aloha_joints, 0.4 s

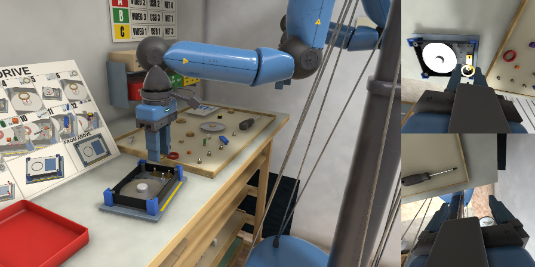R joints 4 -35 137 0 -102 -1, 220 -226 152, 0 0 -100, -6 -100 0, 94. L joints 38 -3 101 1 -98 -35, 344 421 80, 0 -1 -100, 6 -100 1, 31. Torso joints 845. Base. Camera -31 899 360, 45 -82 -36, -87 -49 2
[0.669, -0.060, 1.761, 0.011, -1.706, -0.603, 0.33, 0.069, -0.610, 2.395, -0.003, -1.785, -0.013, 1.00, 0.845, 0.000, 0.000, 0.000]

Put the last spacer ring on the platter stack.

[0.831, 0.050, 1.632, 0.002, -1.677, -0.560, 0.23, 0.072, -0.610, 2.395, -0.003, -1.785, -0.015, 1.00, 0.845, 0.000, 0.000, 0.000]
